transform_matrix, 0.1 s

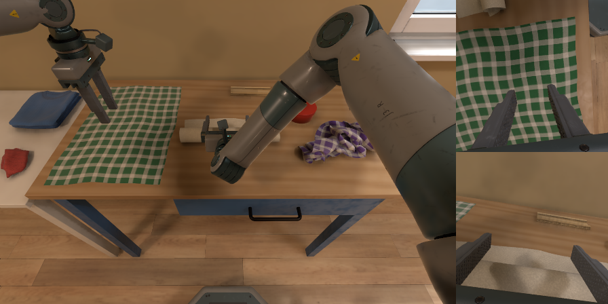R 687 3 909, 96 1 -27, 1 -100 0, 126. L 598 340 1019, 0 0 -100, -100 0 0, 50. Base. Head 0 50. Camera 133 2 1409, 63 0 -77, 0 -100 0
right matrix: 0.271 0.007 0.963 0.687 0.005 -1.000 0.006 0.003 0.963 0.003 -0.271 0.909; gripper: 0.126
left matrix: -0.001 -1.000 -0.004 0.598 -1.000 0.001 -0.005 0.340 0.005 0.004 -1.000 1.019; gripper: 0.050
base: 0.000 0.000 0.000
head: 0.000 0.880

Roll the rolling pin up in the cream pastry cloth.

right matrix: 0.265 0.003 0.964 0.674 0.004 -1.000 0.002 0.003 0.964 0.004 -0.265 0.905
left matrix: -0.001 -1.000 -0.004 0.598 -1.000 0.001 -0.005 0.339 0.005 0.004 -1.000 1.018
head: -0.002 0.882
